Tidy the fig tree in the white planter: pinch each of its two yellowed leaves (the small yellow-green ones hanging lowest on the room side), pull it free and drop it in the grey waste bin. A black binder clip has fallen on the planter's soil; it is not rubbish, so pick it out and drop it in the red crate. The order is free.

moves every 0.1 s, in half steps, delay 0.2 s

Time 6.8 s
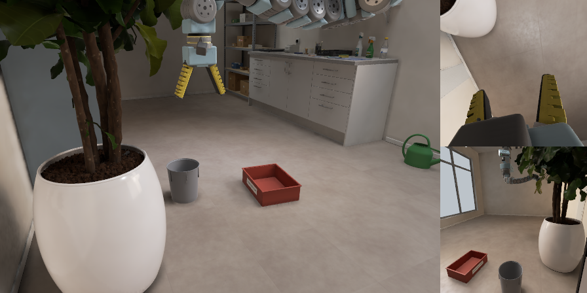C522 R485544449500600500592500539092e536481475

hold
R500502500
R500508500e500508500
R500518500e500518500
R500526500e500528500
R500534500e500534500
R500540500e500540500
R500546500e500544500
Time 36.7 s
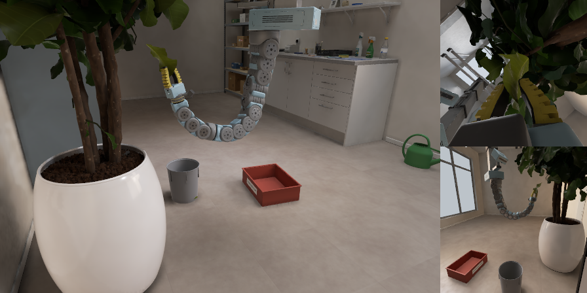C522 R441540582473404491437525426020e508626605

R467592551501506469500
R467592551502506467500
R468590553500506468500
R466590552500506468500
R465588554500506468500
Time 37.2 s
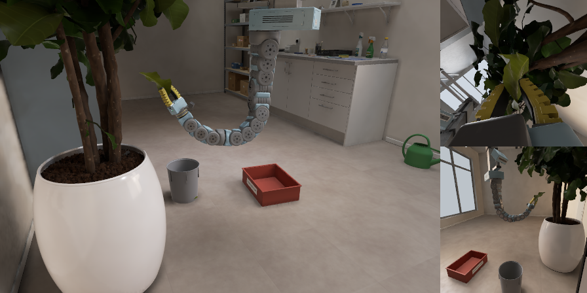C522 R432566596446416491444544430020e521635615

R465584559500508468500
R465584563501508466500
R466582566499508465500
R467578571499510465500
R468574574496510466500
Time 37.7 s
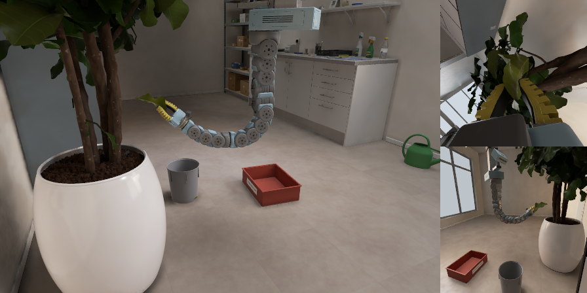C522 R422590612423437495456560433020e528639623

R468576574496510466500
R471578573496510466500
R475580573497510464500
R479582575497510464500
R481580576497510464500
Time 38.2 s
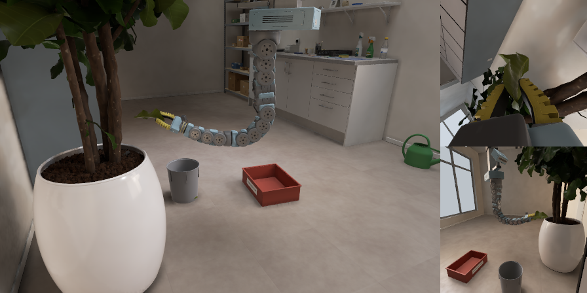C522 R414611633407464504470570435020e531640631

R485580576497512464500
R487580577495512463500
R491580578495510463500
R493580578495510463500
R499578580495510463500e488494530
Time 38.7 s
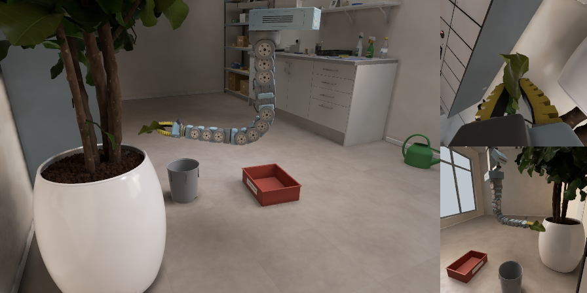C522 R410634654401496513488575435020e530640638

R502578579495510460500e487492536
R508576580495512460500e483492539
R511572579494512462500e480492539
R514568578494510462500
R516564578494510462500
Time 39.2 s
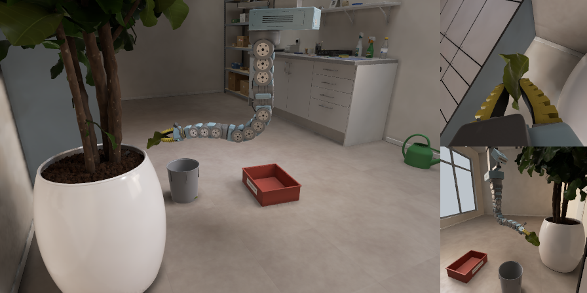C522 R411655676407530522508572431020e527639650

R522562576494510462500
R530562574494508462500
R534556571493508464500e477482554
R536550570493510464500e474480554
R539544570491510463500
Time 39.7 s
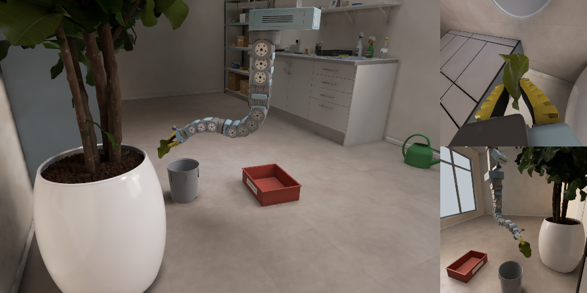C522 R418673697425561526525562426020e521635663

R545542568492508461500
R549538564491508463500
R553536561489510462500
R553544557490508465500
R549554552492506468500
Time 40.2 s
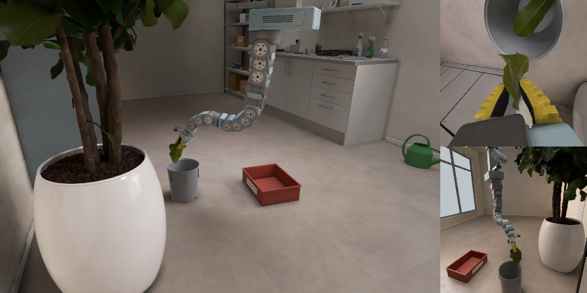C522 R430685716453585524537544419020e513629677

R535572536495506476500
R518582517496504486500
R508576502
R503560499
R504534497
